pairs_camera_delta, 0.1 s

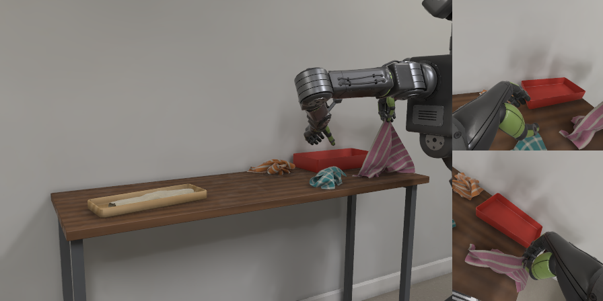R 664 -126 1736, 5 100 5, -42 -2 91, 0, tips 16 45 121, 21 56 125, 4 54 124, -13 52 122, -28 53 109. L 387 -41 1630, 57 62 55, 47 31 -83, 51, tips 15 -14 124, 21 -80 125, 4 -80 125, -13 -80 122, -28 -82 109. Base. Camera 376, 0 -99 -16

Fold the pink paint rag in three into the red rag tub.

R: position x=-2 y=-24 z=+0 rotation rx=+1.0 ry=-0.6 rz=+0.4 thumb thumb_x=+1 thumb_y=+14 thumb_z=-6 index index_x=-1 index_y=-11 index_z=-4 middle middle_x=+0 middle_y=-3 middle_z=-2 ring ring_x=+0 ring_y=+0 ring_z=+0 little little_x=+0 little_y=+0 little_z=+0 | L: position x=+0 y=+0 z=+0 grip=+1 thumb thumb_x=-1 thumb_y=+1 thumb_z=+0 index index_x=+1 index_y=+0 index_z=+1 middle middle_x=+0 middle_y=+0 middle_z=+0 ring ring_x=+0 ring_y=+0 ring_z=+0 little little_x=+0 little_y=+1 little_z=-1 | base forward=+0 left=+0 turn_left=+0.0
